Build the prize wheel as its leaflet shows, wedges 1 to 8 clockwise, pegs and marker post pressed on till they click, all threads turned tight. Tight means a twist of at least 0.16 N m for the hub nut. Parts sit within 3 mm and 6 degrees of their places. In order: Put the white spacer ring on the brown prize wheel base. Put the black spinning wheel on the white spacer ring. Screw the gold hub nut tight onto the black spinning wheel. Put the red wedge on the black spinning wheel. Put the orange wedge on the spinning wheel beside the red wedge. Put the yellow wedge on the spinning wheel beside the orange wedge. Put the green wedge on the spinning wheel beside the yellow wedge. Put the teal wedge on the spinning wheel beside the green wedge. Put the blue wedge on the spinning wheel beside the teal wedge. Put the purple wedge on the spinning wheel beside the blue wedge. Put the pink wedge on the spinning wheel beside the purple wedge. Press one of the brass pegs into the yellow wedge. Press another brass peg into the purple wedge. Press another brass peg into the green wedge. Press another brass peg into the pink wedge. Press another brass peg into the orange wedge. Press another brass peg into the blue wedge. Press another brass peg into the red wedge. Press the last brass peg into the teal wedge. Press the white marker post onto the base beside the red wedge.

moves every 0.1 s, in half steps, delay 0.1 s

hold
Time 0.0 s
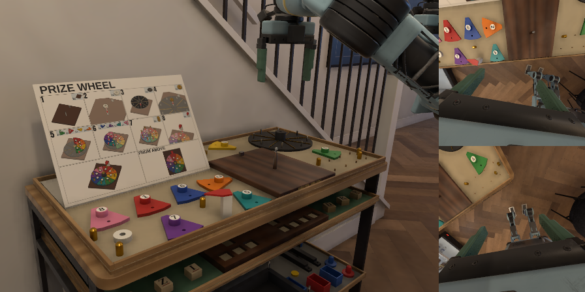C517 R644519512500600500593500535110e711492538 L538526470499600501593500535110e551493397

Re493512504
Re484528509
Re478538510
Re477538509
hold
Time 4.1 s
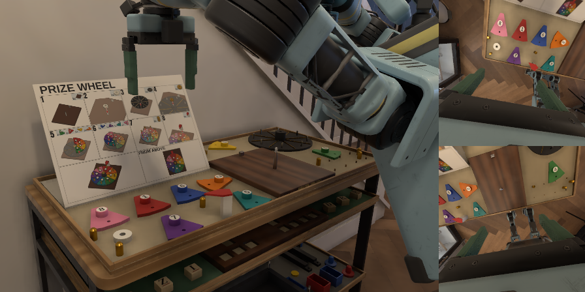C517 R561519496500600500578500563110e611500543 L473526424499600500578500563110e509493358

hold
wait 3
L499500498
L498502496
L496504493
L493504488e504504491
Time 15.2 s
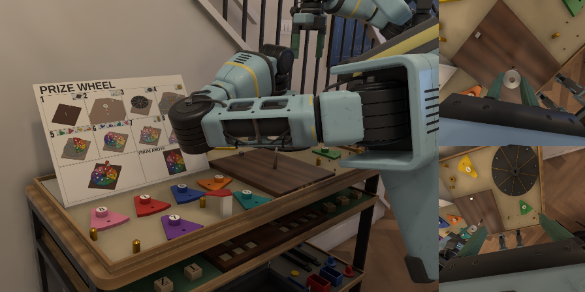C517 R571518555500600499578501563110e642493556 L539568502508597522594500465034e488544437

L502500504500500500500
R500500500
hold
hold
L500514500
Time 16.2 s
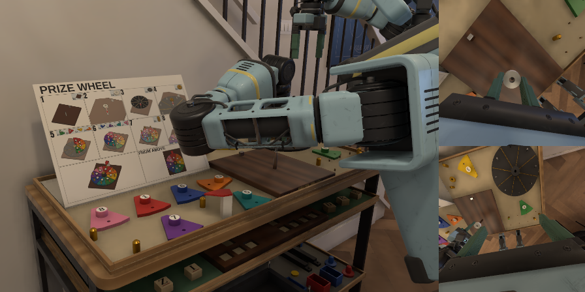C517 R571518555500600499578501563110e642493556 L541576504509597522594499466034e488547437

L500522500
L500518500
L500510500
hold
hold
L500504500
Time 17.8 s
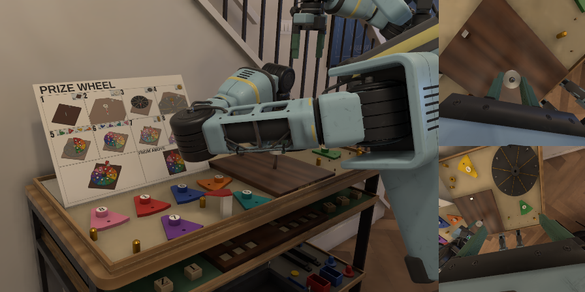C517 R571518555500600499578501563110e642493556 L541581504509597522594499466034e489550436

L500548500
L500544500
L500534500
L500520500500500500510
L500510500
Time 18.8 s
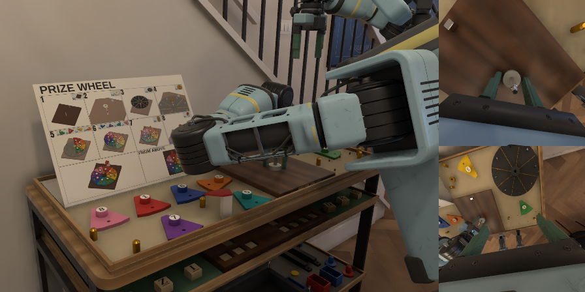C517 R571519555500600499578501563093e642493556 L541592504509597522594499466044e490556433

R489566533500508500500 L484432495
R482592546500512500478 L465408490496500502500e484442495
R479608554500512500500 L430414479491500505500
R480616559500514500500 L397432469487500505500
R478620560500514500500e490556515 L377454462487500505500
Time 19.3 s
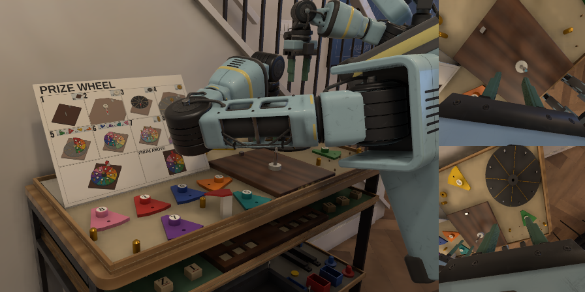C517 R567541566500600499583501556056e641503561 L530572500507598518594500466044e486545432

R477620558500514500500e482554510 L371472459485500506500e482460437
R479620557500514500500e479556507 L370486457483500507500e486460440
R480616556500514500500 L373494459485500506500e491472450
R483600548501510502500 L392504465487500505500e495488462
R486580537501508502500 L414508471489500506500e497488474
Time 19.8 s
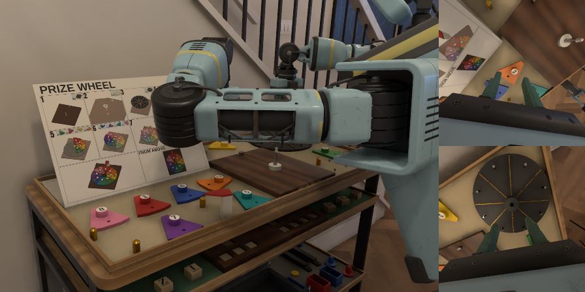C517 R561574582500600498590500544056e636519563 L496566489503600505594499466044e482535416

R492550523 L446510484e499486485
R497526511500502500500 L473508492497500504500e499486489
R498510505 L489504497
hold
hold
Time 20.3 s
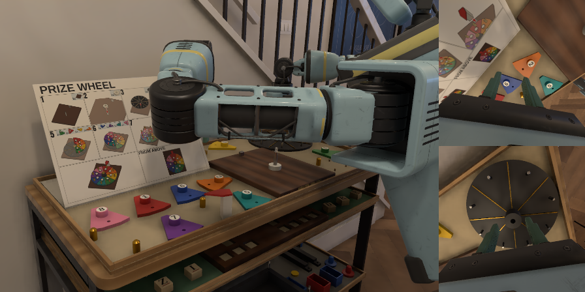C517 R559584587500600498591501541056e632526563 L485568485500600501594500466044e481532411

hold
R504522500503502501500
R506542499
R504548500
R500538500
R500524500
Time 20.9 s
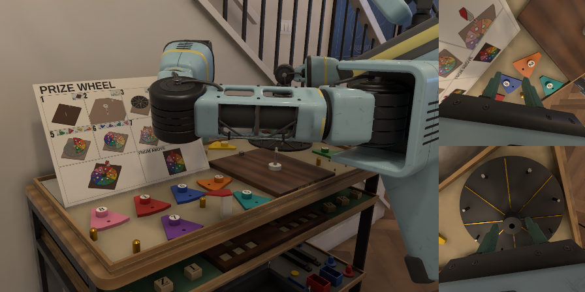C517 R560591587500600500591501541056e633529563 L485568486500600501594500466044e481532411

R500512500
hold
hold
R500500500500500500470
hold
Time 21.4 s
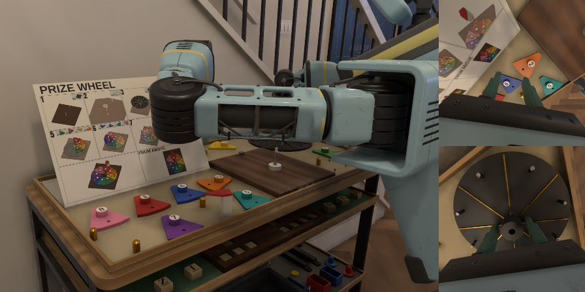C517 R560594587500600500591501541056e633531563 L485568486500600501594500466044e481532411

hold
hold
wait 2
R500482500
R499464494
R491444466
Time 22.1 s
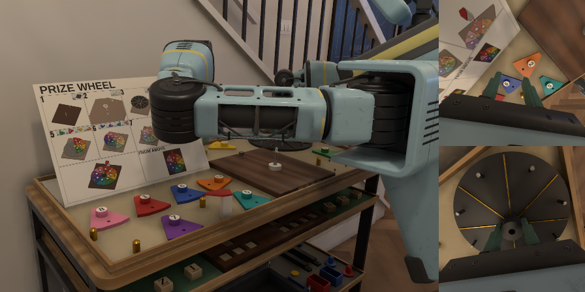C517 R560593587500600499591500541038e633530563 L485568486500600501594500466044e481532411

R485434431
R478436405
R477444390
R476454384
R475460382e472468486
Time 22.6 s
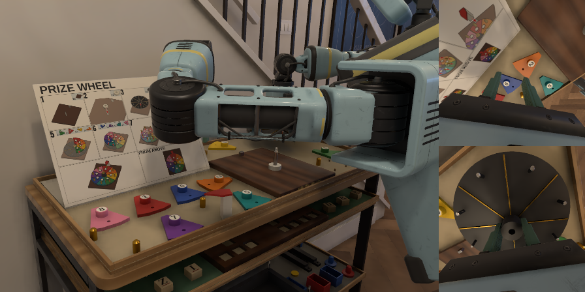C517 R556578567500600500591500540038e633522563 L485568486500600501594500466044e481532411

R474466380e464472479
R474468380e459472474
R474474380
R474476380
R473484378
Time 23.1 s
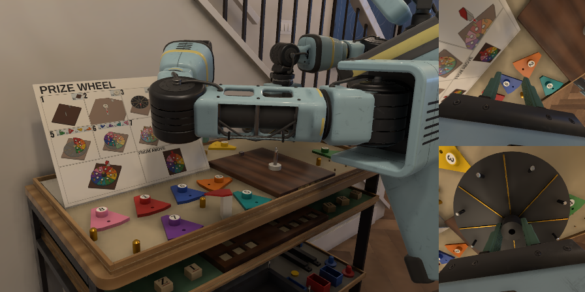C517 R549569535500600500591500540038e623514557 L485568486500600501594500466044e481532411

R474490380
R478502400
R484512424
R492516456500500500500
R497514481
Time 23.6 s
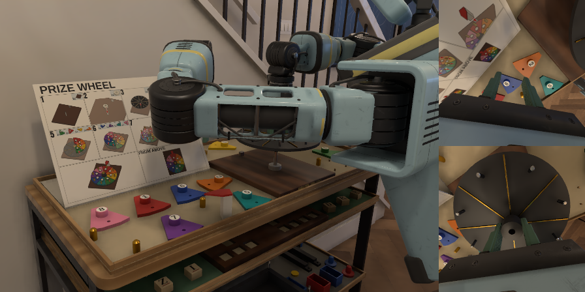C517 R543569506500600500591500540038e609513546 L485568485500600501594500466044e481532411

R498508496
hold
hold
hold
R500506500
R500514500
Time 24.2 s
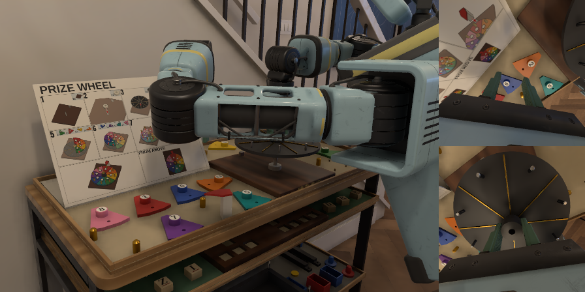C517 R542571504500600500591500540038e607514545 L485568486500600501594500466044e481532411

R500520500
R500520500
R500520500
R500516500498500501500
hold
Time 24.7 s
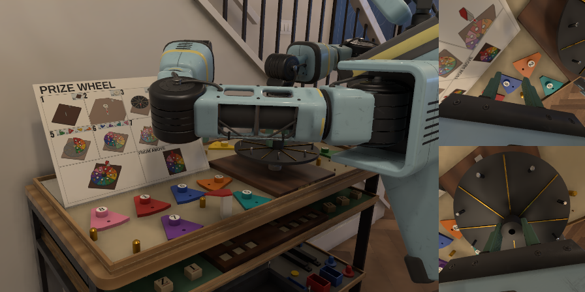C517 R542577504500600500591500540038e607517545 L485568486500600501594500466044e481532411

R500500500
hold
hold
R500512500e499500498
R500526500e497508499
R500532500e495514498
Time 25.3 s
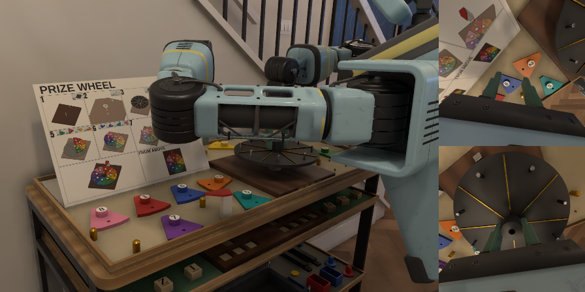C517 R542579504500600499591500540038e607518545 L485568486500600501594500466044e481532411

R500532500
R500522500
R500516500500500500512
hold
hold
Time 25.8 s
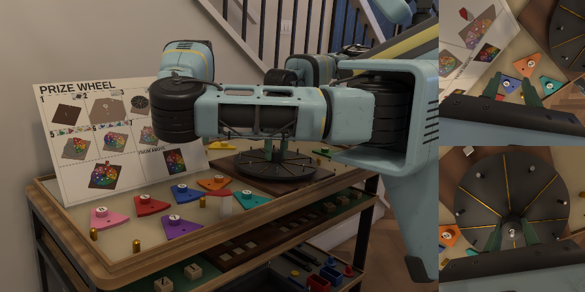C517 R542587504500600499591500540045e606521546 L485568486500600501594500466044e481532411

hold
R500498500 L501500502500498500500
R500484500 L500496509500488500500
R504464503 L502488520500472500497
R515440524 L502480538500448500500
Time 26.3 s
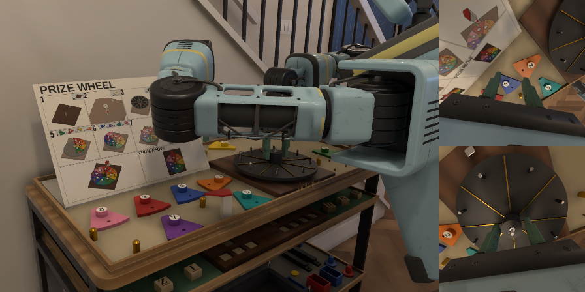C517 R542584504500600499591500540050e606521546 L485568487500600501596500472044e481532412

R528426551 L504476553500426500500e506482553
R542430577 L505472563500414500500e510474561
R555442598 L504472566500406500500e515462565
R563450607 L505476568500402500500e518462563
R564458609 L505480568501402502500e522470566
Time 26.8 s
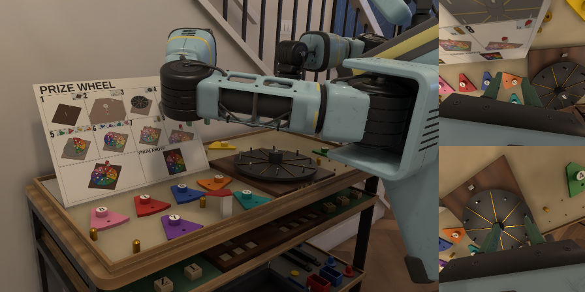C517 R553567523499600499591501540050e620512554 L486560502501600500589499546041e484526426

R562462610 L504486566500402500500e525482566
R560462606502500499500 L502488567501402502500e528488564
R552472592 L504498566500402500500e531494565
R540476574 L505500568501402502500e536490567
R526486547 L504512566501402502500e539496568
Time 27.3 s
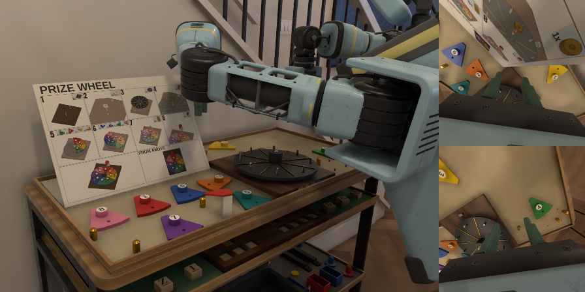C517 R568557550500600499591501541050e643510563 L487558521501600500517500599041e491521445

R513494525 L503522569501402502500e545502567
R505502509 L503544564500406500500e547518566
L504560562501412502500e548526563
L504584553501426502500e543536550
L501600540501442502500
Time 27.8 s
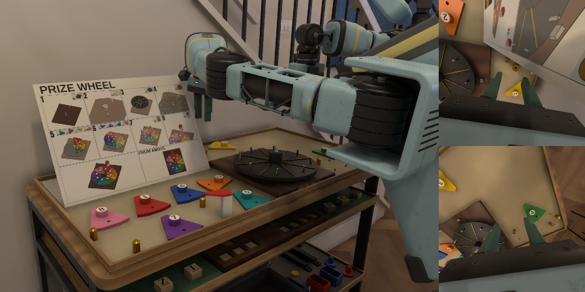C517 R571556555500600500591500541050e647510564 L488569539501600500435500576041e504523463

L500594525503464501500
L499578512503482501500
L499550503
L501526502
L500510500500500500500
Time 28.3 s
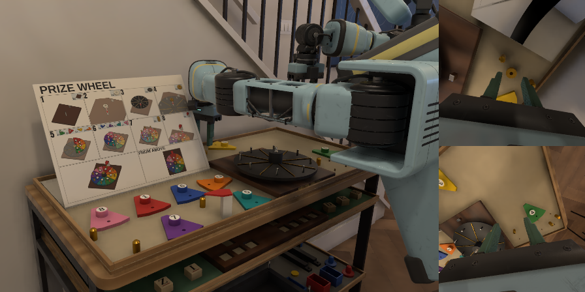C517 R571556555500600500591500541050e647510564 L488589543500600501418500558041e510534469

hold
R500500500
hold
L500502500
L502516499
L502530499
L500532500499500498500
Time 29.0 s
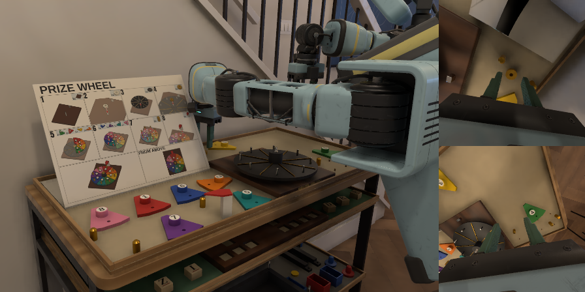C517 R571556555500600500591500541050e647510564 L488591543500600501418500558041e510536469

L500526500
L503518501
L500510500
hold
hold
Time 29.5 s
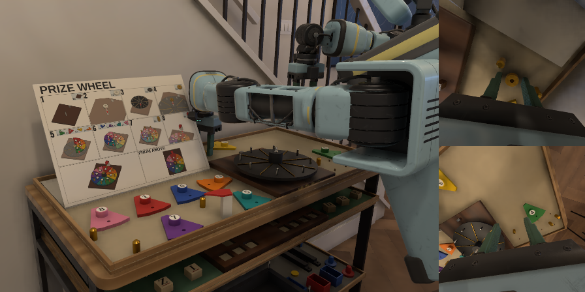C517 R571556555500600500591500541050e647510564 L488597543501600500418501558041e511539470

L500500500500500500472
hold
hold
hold
hold
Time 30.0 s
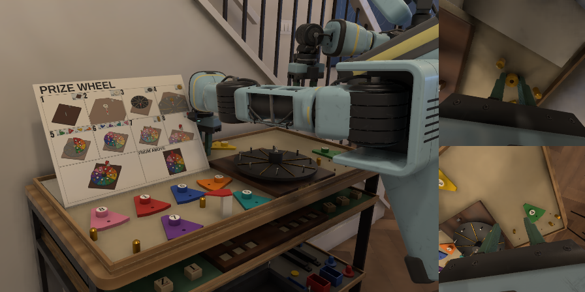C517 R571556555500600500591500541050e647510564 L488597543501600500418501558025e511539470

hold
L500482500
L505462497500502500500
L521454484500506500500
L538456470500510500500
L544456465500514500500
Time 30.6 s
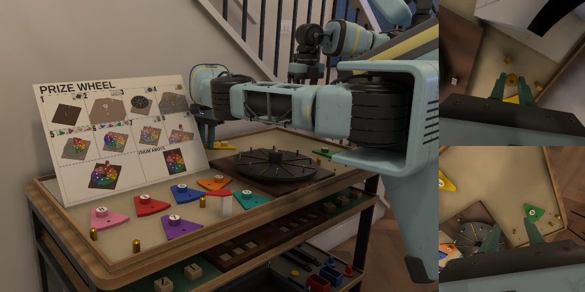C517 R571556555500600500591500541050e647510564 L492590541501600500420500560025e507536467

L559456454500518500500
L576458443499522498500e459484449
L586462433499524498500e463486449
L598464424497528499500e471490454
L608468419497530499500e477492462
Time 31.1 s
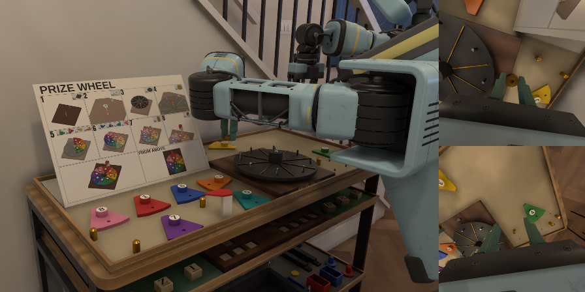C517 R571556555500600500591500541050e647510564 L511578526500600501433499575025e495533453

L610472418499530498500e484492475
L604480423499530498500e492494486
L589490434497526499500e497498495
L566496450497518499500e501498502
L540506469498510496500
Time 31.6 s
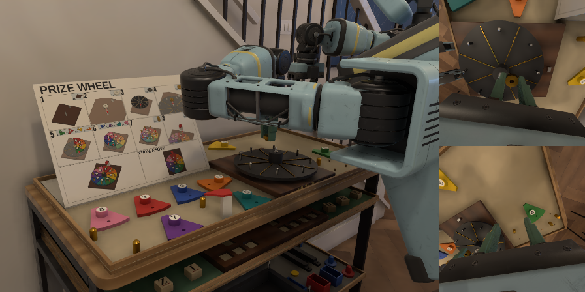C517 R571556555500600500591500541050e647509564 L537573506499600500455499589025e492531447

L520506487499506498500
hold
hold
hold
L500506500
L502514499
